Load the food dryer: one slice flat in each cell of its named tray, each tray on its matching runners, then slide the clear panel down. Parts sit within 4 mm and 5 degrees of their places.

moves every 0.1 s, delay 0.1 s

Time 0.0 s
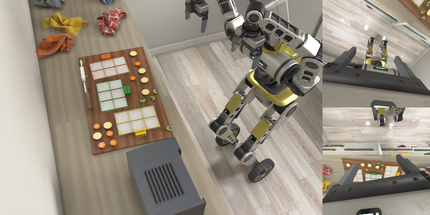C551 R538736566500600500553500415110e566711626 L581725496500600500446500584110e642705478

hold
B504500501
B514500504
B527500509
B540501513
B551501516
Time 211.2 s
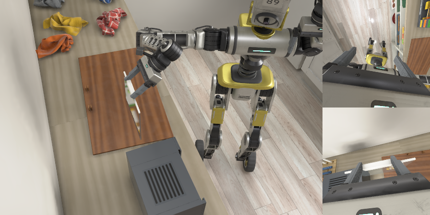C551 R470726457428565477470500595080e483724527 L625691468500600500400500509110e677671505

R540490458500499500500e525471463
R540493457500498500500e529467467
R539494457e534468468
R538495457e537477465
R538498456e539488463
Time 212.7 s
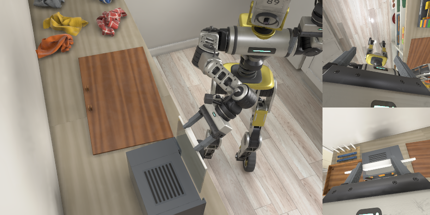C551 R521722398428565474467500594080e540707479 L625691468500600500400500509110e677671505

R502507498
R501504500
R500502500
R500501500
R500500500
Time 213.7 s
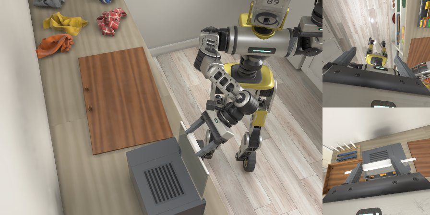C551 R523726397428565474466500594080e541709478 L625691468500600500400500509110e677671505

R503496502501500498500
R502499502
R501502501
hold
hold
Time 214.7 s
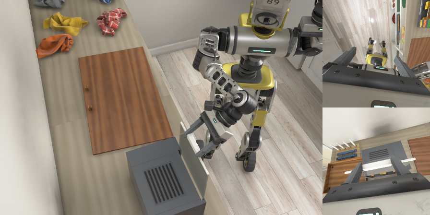C551 R522728397431567474467501594080e540709478 L625691468500600500400500509110e677671505

R501506500
R501506500
R500506500
R500504501
R500502501
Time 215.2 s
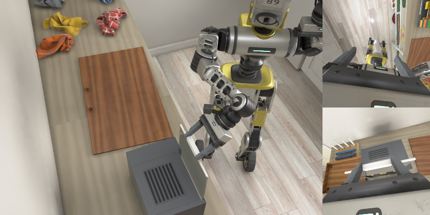C551 R522731397431567474466501594080e538710478 L625691468500600500400500509110e677671505

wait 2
R501499500
R501500500
R501506500
R500513500
R500525500
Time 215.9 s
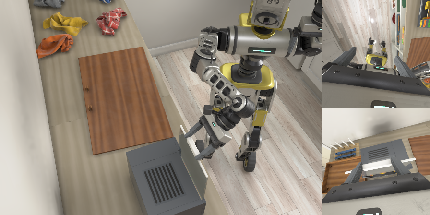C551 R522733397431567474467501594080e537711478 L625691468500600500400500509110e677671505

R500536500e488512499
R500543500e488515499
R500545500e490517498
R500546500
R500544500
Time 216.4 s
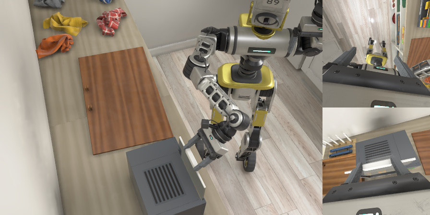C551 R522753397431567474466501594080e531719477 L625691468500600500400500509110e677671505

R501537500
R501528501
R501519501
R500511500
R500506500
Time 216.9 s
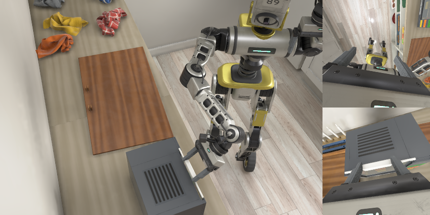C551 R522771397431567474466502594080e529727476 L625691468500600500400500509110e677671505

hold
R500503501
hold
hold
R500500500500500500500
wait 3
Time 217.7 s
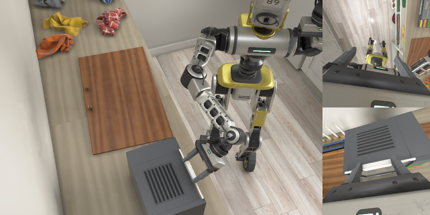C551 R523772397430567474466501594080e529728475 L626691468500600500400500509110e677671505

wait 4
R500499500500500500515
R500501500
R500502500
R500498501500500499500
R500488501
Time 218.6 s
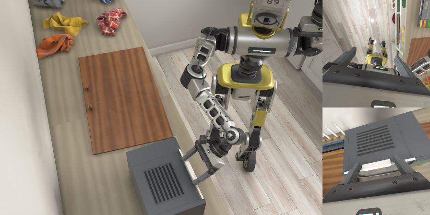C551 R523772397430567474467501594095e529728475 L625691468500600500400500509110e677671505

R502474501
R506462502
R512457504
R516457506
R515465506
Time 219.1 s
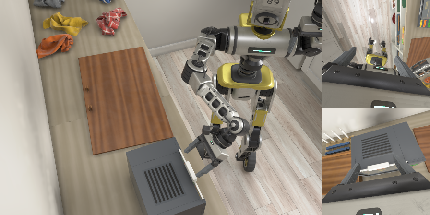C551 R525757398431568474466501594095e530721476 L625691468500600500400500509110e677671505

R511476505
R507487502
R503495501
hold
hold
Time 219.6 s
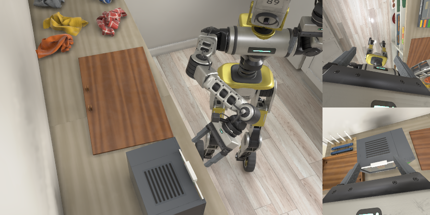C551 R531746400431568475467501594095e534716477 L625691468500600500400500509110e677671505

hold
hold
hold
hold
hold
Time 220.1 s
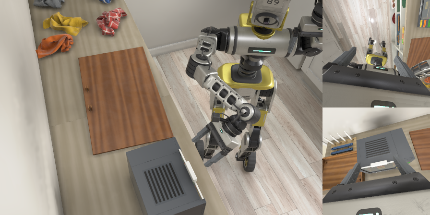C551 R531746400431567474467501594095e534716477 L625691468500600500400500509110e677671505

hold
hold
hold
hold
hold
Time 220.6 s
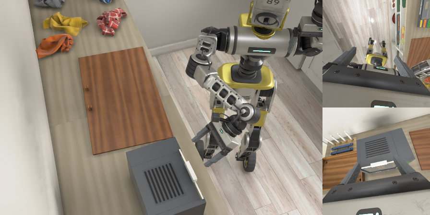C551 R531746400431567474467501594095e534716477 L625691468500600500400500509110e677671505

done
